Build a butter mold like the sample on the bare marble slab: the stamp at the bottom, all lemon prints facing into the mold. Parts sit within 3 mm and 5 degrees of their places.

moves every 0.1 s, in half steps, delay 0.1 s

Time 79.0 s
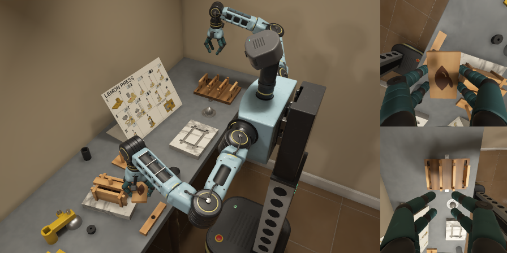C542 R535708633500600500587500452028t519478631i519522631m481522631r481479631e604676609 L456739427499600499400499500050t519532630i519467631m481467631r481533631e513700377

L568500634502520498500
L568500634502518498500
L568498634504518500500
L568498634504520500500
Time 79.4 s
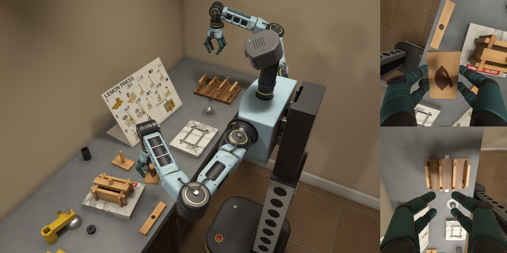C542 R535708633500600500587500452028t519478631i519522631m481522631r481479631e604676609 L467739451499600499401499512050t519532630i519467631m481467631r481533631e502696384

L568500634502520500500e416466577
L568500634502520498500e413460591
L568500634502520498500e416454603
L568498634502518498500e421458613
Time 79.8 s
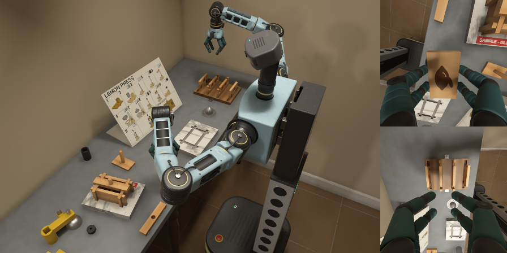C542 R535708633500600500587500452028t519478631i519522631m481522631r481479631e604676609 L478739472499600499403499522050t519532630i519467631m481467631r481533631e488690397

L568498634502520500500
L570498633502520500500
L570500633504520500500
L570500633504518500500
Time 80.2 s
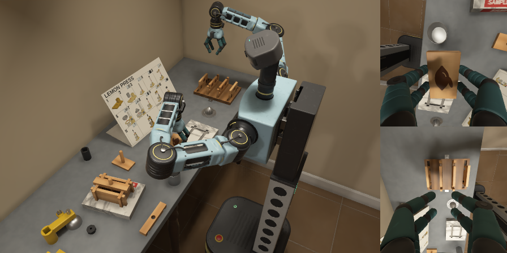C542 R535708633500600500587500452028t519478631i519522631m481522631r481479631e604676609 L488739493499600499405499533050t519532630i519467631m481467631r481533631e478684418

L568500634504518500500
L568504634502518500500e488484652
L566518630504520498500e499494647
L563538622504520500500
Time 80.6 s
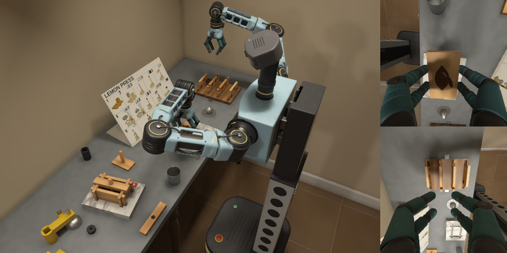C542 R535708634500600500587500452028t519478631i519522631m481522631r481479631e604676609 L498740515499600499409500542050t519532630i519467631m481467631r481533631e474682442

L553566601504518500500
L540590576502514500500
L527598547502510500500
L515592525
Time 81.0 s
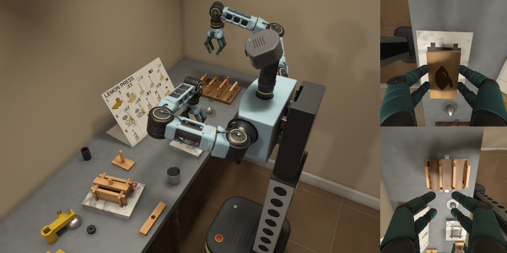C542 R535708634500600500587500452028t519478631i519522631m481522631r481479631e604676609 L505752529500600499413500549050t519532630i519467631m481467631r481533631e476687459

L507578509
L502564502
L502550498
L502536498
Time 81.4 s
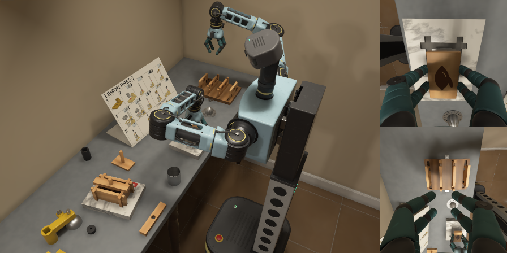C542 R535708634500600500587500452028t519478631i519522631m481522631r481479631e604676609 L506763530500600500414500550050t519532630i519467631m481467631r481533631e476692462

L502522498502500500500
hold
hold
hold
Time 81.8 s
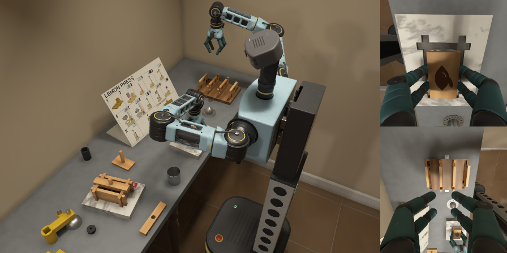C542 R535708634500600500587500451028t519478631i519522631m481522631r481479631e604676609 L506766530500600500414500550050t519532630i519467631m481467631r481533631e476693462

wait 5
L499500494
hold
hold
hold
hold
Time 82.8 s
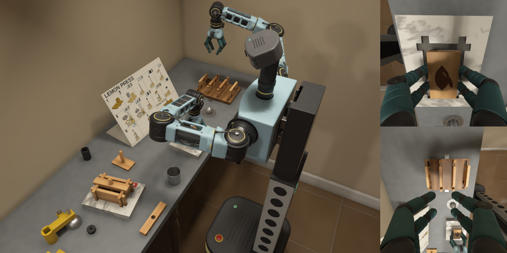C542 R535708634500600500587500452028t519478631i519522631m481522631r481479631e604676609 L506766530500600500414500550050t519532630i519467631m481467631r481533631e476693461

hold
L500502498
L500506498
L500510498
L500512498
L500512498
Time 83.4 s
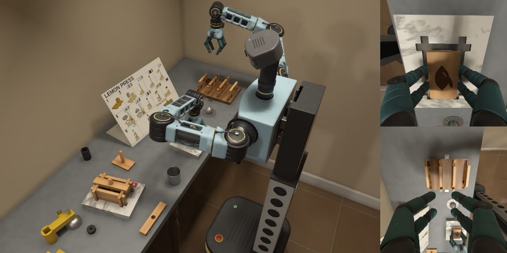C542 R535708634500600500587500452028t519478631i519522631m481522631r481479631e604676609 L506767530500600500414500550050t519532630i519467631m481467631r481533631e476694461

L500512498t500486498
hold
L502504498
hold
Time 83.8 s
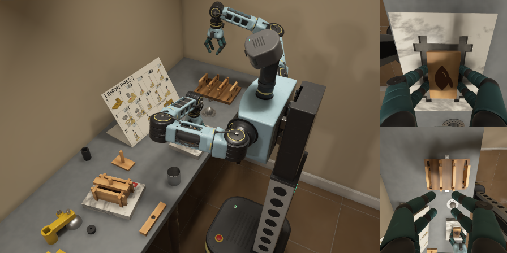C542 R535708634500600500587500452028t519478631i519522631m481522631r481479631e604676609 L506769530500600500414500550050t519533631i519467631m481467631r481533631e476695462

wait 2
L502496496
L502490496
L500486496
L500484498
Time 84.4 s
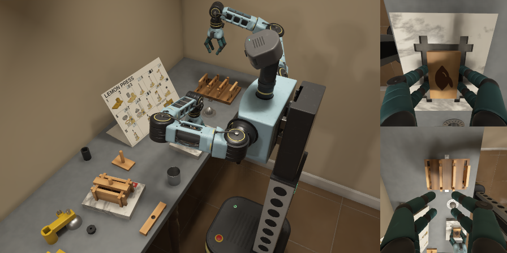C542 R535708634500600500587500452028t519478631i519522631m481522631r481479631e604676609 L506769530500600500414500550050t519533631i519467631m481467631r481533631e476695462

hold
hold
hold
hold
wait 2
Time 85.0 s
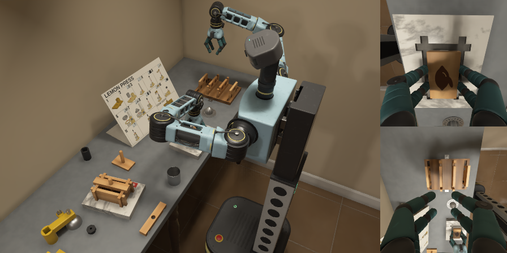C542 R535708634500600500587500452028t519478631i519522631m481522631r481479631e604676609 L506767530500600500414500550050t519533631i519467631m481467631r481533631e476694461

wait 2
L502500500
L502502500
L502506500
L502508498
L502512498
L502510496
